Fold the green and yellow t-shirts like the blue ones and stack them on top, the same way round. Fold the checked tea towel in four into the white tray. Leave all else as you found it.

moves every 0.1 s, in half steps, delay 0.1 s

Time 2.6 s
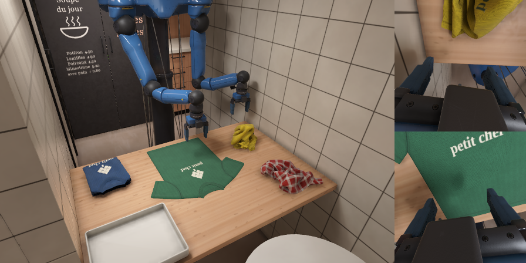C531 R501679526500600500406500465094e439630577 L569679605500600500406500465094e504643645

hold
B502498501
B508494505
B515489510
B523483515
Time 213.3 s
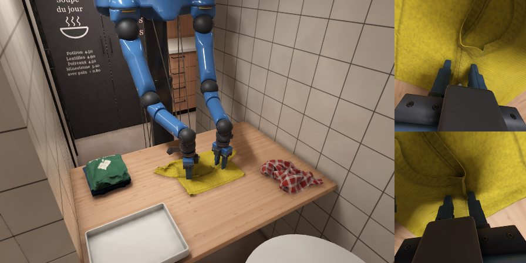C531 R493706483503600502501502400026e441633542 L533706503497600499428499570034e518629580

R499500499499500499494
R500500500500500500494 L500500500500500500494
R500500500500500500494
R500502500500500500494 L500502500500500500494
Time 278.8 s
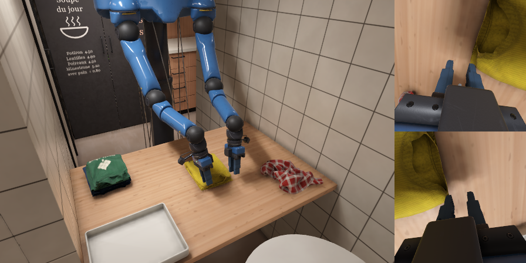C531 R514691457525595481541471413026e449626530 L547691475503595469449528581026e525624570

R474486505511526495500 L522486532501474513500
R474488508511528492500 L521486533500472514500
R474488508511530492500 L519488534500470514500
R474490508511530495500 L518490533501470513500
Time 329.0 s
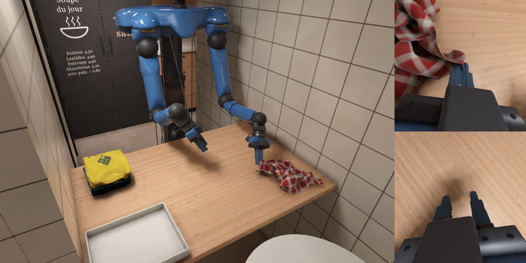C531 R511672496557582498500497400036e447662560 L579691492494571430404478486002e546659604

R483494497 L493448507501502496500
R483496497 L490444507502506490500
R484496501 L490442507503512483500
R486496503 L490438507503518477500
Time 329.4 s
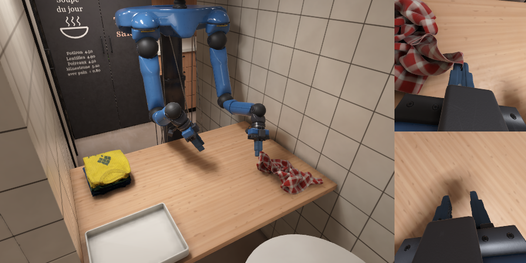C531 R508671496557582498500497400036e446662561 L577679494496573431402486490002e545659603

R487496501500500497500 L490440507505520473500
R487496501 L490446507505518473500
R487496501500502497500 L490448507505518473500
R489498503499502496500 L491448505503520472500
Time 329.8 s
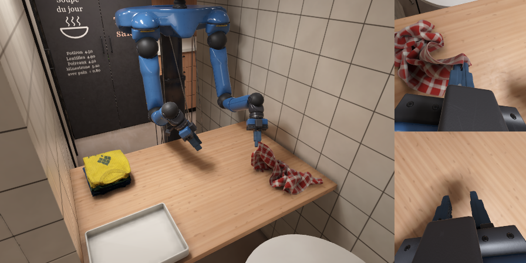C531 R505671496558581498500497400036e444663562 L575667495502575434400506504002e545657600

R487498504499502496500 L491448505503518472500
R487496504 L491454505503516475500
R493498501500500497500 L493472504503510483500
hold
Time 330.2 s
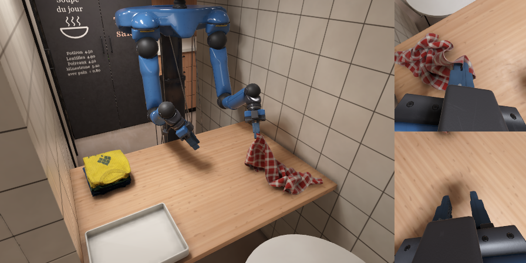C531 R502670497561580497499497400036e443663563 L573658497508576435404524516002e544656597

R500500500
hold
hold
hold
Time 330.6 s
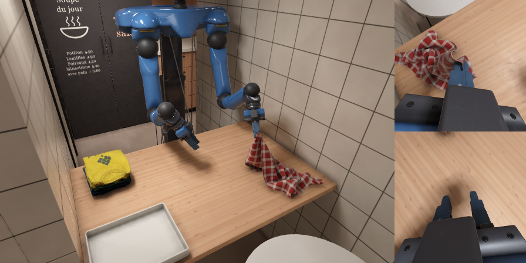C531 R502670496561579497499497400036e443663564 L573658497508576435404524516002e544656597

hold
hold
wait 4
R494498503500502497524 L496476504502508487500
R487498504499502496500 L491452505503516475500
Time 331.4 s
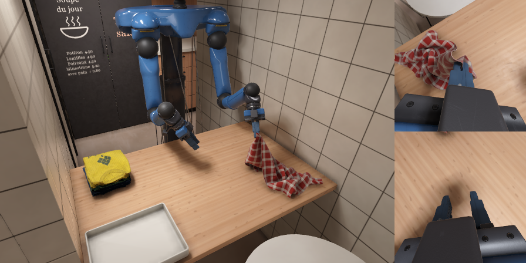C531 R502670497561579497499497400036e442663564 L573657497508576436405525517002e544656597

R483498505500502494500 L489442505503518472500
R483496508499502493500 L487440507503516472500
R481496507497502491500 L486434508502514470500
R480496508499502490500 L484430510502512470500
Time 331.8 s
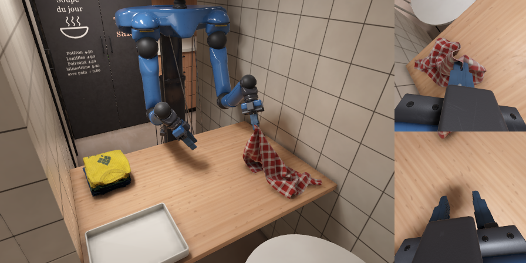C531 R499670498565576495497496400058e440664568 L570644498517575436415544529002e543654592

R477496508499504490500 L484426510501510472500
R476498509499504490500 L484420510498508474500
R477498511500504489500 L480414511495506474500
R479496509499504487500 L479410509495506472500
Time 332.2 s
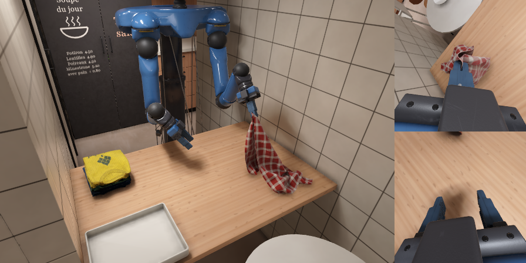C531 R494669500570571492494495400060e437665574 L567627500527570433429561535002e540650585

R479496509497502489500 L479408509495508472500
R479496509499502490500 L477408511493508473500
R481496510500504489500 L477410511492508474500
R483498508497504489500 L477410511492508474500
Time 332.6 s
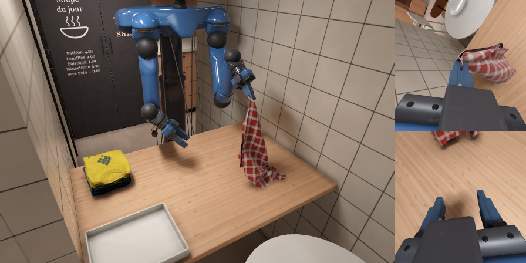C531 R489668502576564490491495401060e436666580 L562607503537560428445576535002e536644576

R483498508499504490500 L479412509491506476500
R484498510499502490500 L480418508491506476500
R487498507497502491500 L480426508492506477500
R489498505499502493500 L483434508492506480500
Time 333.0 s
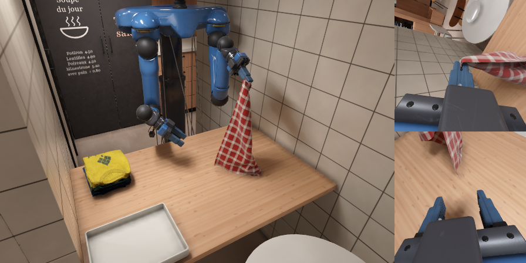C531 R485668504581558487488495401060e435666585 L557588505543547423462587532002e531637569

R489498505500502494500 L487444507493506484500
R491498505501502496500 L489454505495504489500
R496498504500502497500 L491466503495502491500
R497500503 L494480503497502494500
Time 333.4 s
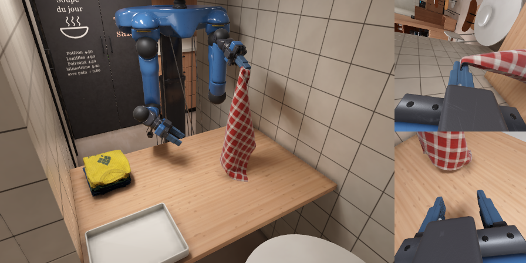C531 R483667505583554486486495401060e435666587 L554577506544539419473592529002e528633565

L497490503
hold
hold
hold
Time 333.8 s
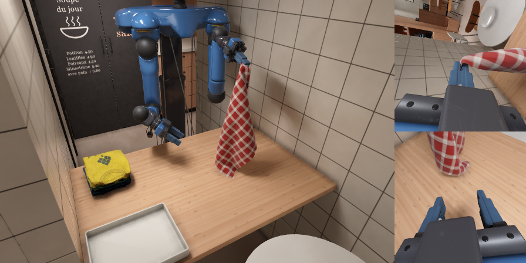C531 R483668505583554486486495401060e435666587 L553575506545537419475592529002e528632565

hold
hold
hold
hold
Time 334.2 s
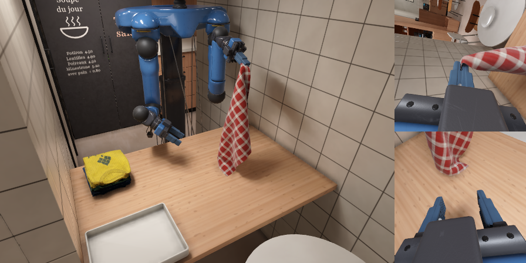C531 R483668505583554486486495401060e435666587 L553575506545538419475592529002e528632565

hold
hold
hold
hold
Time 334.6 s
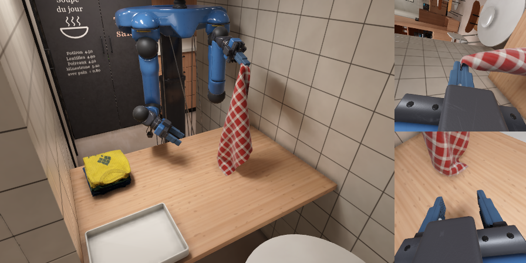C531 R483668505583554486486495401060e435666587 L554575506545538419475592529002e528632565

hold
hold
hold
hold
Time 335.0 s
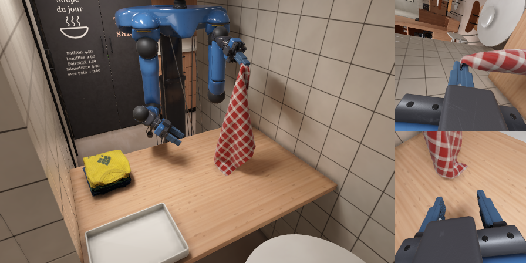C531 R483668505583554486486495401060e435666587 L553575506545538419475592529002e528632565

hold
hold
hold
hold
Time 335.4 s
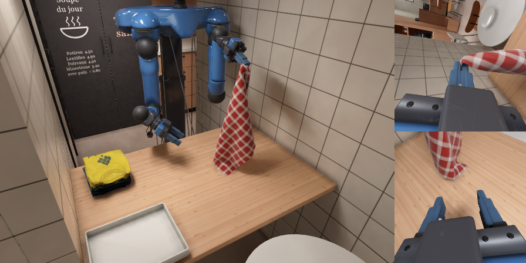C531 R483668505583554486486495401060e435666587 L553575506545538419475592529002e528632565

hold
hold
hold
hold
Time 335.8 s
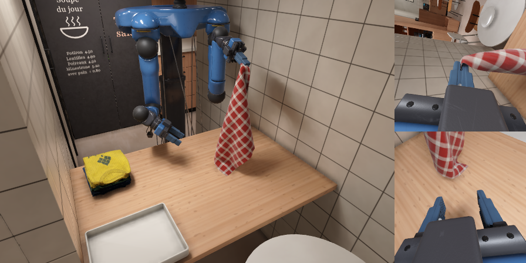C531 R483668505583554486486495401060e435666587 L553575506545538419475592529002e528632565

hold
hold
hold
hold
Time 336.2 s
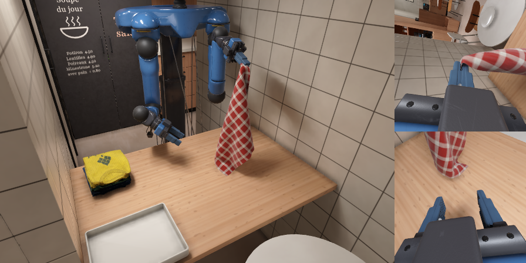C531 R483668505583554486486495401060e435666587 L553575506545538419475592529002e528632565

hold
hold
hold
hold
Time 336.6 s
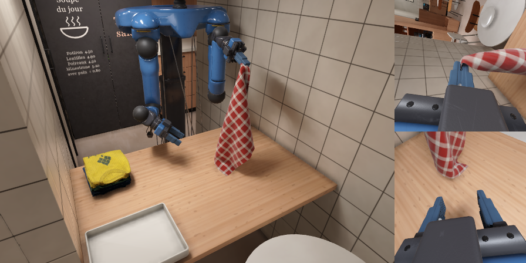C531 R483668505583554486486495401060e435666587 L553575506545538419475592529002e528632565

hold
hold
hold
hold
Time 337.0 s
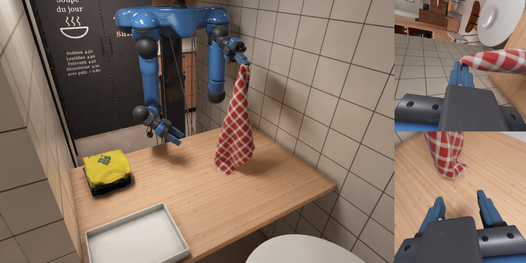C531 R483668505583554486486495401060e435666587 L553575506545538419475592529002e528632565

hold
hold
hold
hold
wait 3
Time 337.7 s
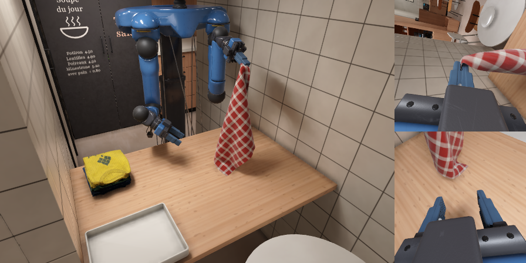C531 R483668505583554486486495401060e435666587 L553575506545538419475592529002e528632565

hold
hold
hold
hold
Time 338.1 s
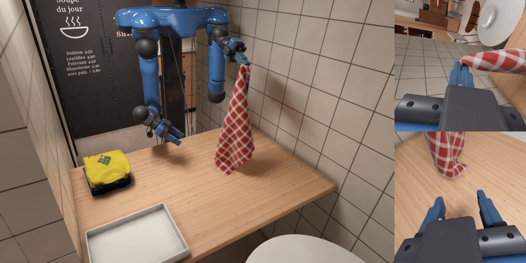C531 R483668505583554486486495401060e435666587 L553575506545538419475592529002e528632565

hold
R500500500499500499488 L500492500499502499500
R500500500500498497500 L499484501497504500500
R501500499 L499476501496506499500
R501500499501498499500 L497468503494508497500
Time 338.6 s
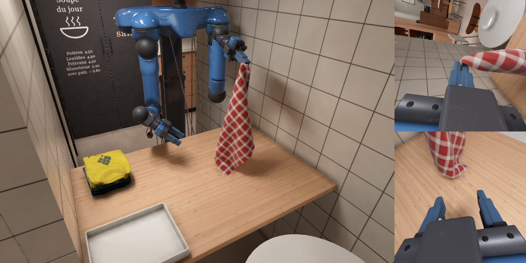C531 R483668505584553486487495401054e435666587 L553572506543536417476593528002e528630563

R503500500500498497500 L497460503492510497500
R503500500500498497500 L497458506490512498500
R503502500501496496500 L497458506489514497500
R504502499500494494500 L497462506489514497500
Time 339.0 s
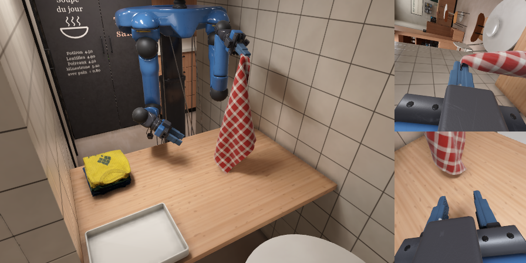C531 R484668504585551489489496401048e435666586 L552563507535529411480595523002e532626560

R503500497500496494500 L497470506492514497500
R503500497501496496500 L496480504493514496500
R504502499502494493500 L496488504496514496500
R506502497502494493500 L494494506496516496500
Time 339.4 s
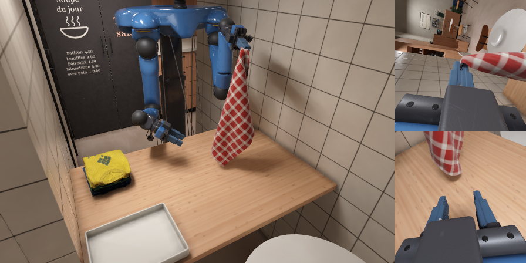C531 R485668504588547492493497400048e435666584 L552559508526524406485597520002e536624559

R506502497500494494500 L494496508496518496500
R506502497500494494500 L494498508494520497500
R506502497502494493500 L494498508496522496500
R506502497502492493500 L494496508499524496500
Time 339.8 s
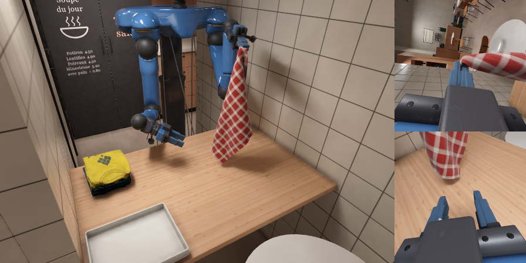C531 R486669503590543497498498400048e435666582 L550558510513520403491598519002e544626561

R506502497502492493500 L491496508500526497500
R506502497502494493500 L491496508501526499500
R506502497500494492500 L491496508504528499500
R506502497502492490500 L490498510506530500500
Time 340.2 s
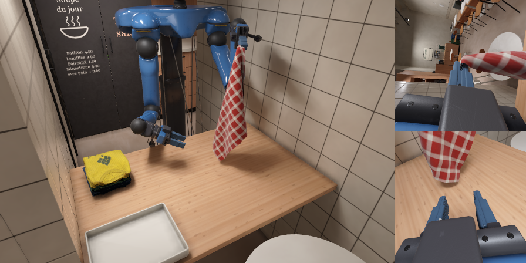C531 R487670502593537502503499400048e435666579 L548557512494521402497598521002e554624563

R506502497502492493500 L490498510506532500500
R506502497502494493500 L490496510504532501500
R506502497502494493500 L491498511503532500500
R506502497502494493500 L490498513501534499500
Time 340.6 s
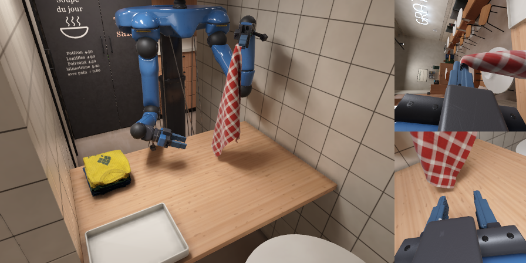C531 R489670502594532508508500400048e435665576 L547557514471525408502597525002e565622566

R504500499502494493500 L488498511500534500500
R504502499500494494500 L490498510501532501500
R504502499500494494500 L490498510503532500500
R504502499502494493500 L490498510501530499500
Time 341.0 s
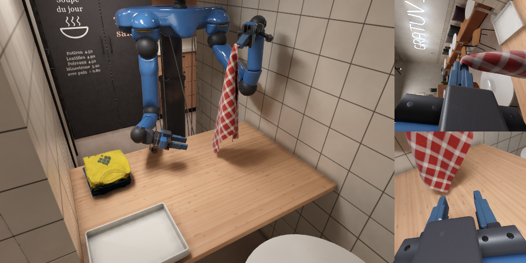C531 R490671501595527513513500401048e435665573 L544557516449526418509596525002e571621569

R503502497501494496500 L491498508500528500500
R503500497501496496500 L491498508501528501500
R504500499501496496500 L493498510501528501500
R504502499500496497500 L493498510503526500500
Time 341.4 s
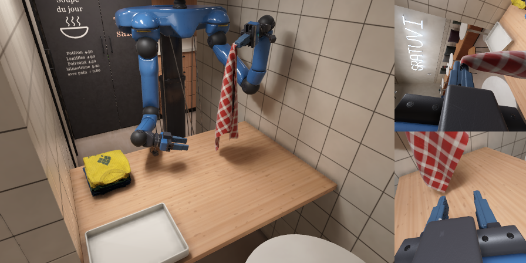C531 R491671501596523517517501401048e435665571 L543557518432526431513596523002e574620570

R503500500500498497500 L491498508501522499500
R500500500500498497500 L491498505500520500500
R500500500 L493498507501518501500
L494498506503516500500
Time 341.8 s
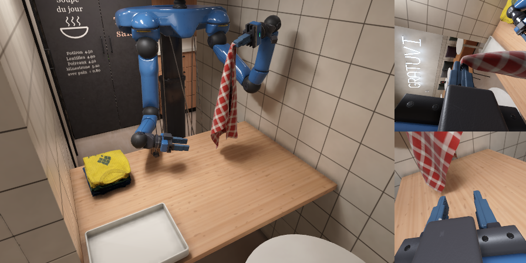C531 R491671501596522518519500402048e435665570 L541556519422526443517596522002e575618569

L496500504501512499500
R500500500 L496500504500510500500
L497500503500508500500
hold
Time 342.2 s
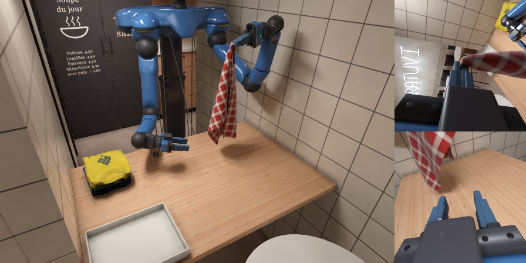C531 R491671500596522518519500402048e435665570 L540556520418527450519596521002e575617569

L499498501500502500500
hold
hold
hold
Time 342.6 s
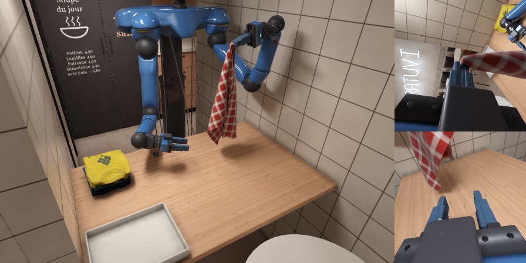C531 R491671500596522518519500402048e435665570 L540556520417527451519596521002e575617568

hold
hold
hold
hold
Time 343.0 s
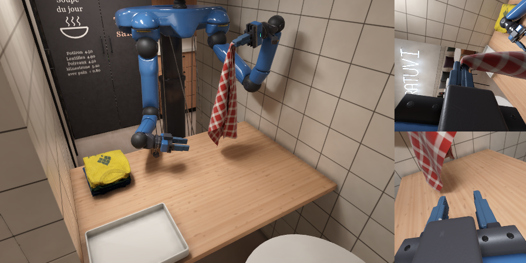C531 R491671500596522518519500402048e435665570 L540556520417527451519596521002e575617568

hold
hold
hold
hold
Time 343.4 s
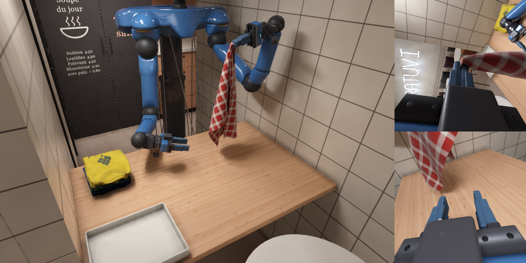C531 R491671500596522518519500402048e435665570 L540556520417527451519596521002e575617569

hold
hold
hold
hold
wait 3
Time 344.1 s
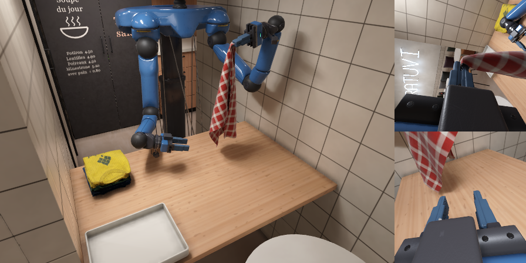C531 R491671500596522518519500402048e435665570 L540556520417527451519596521002e575617569

hold
hold
hold
hold
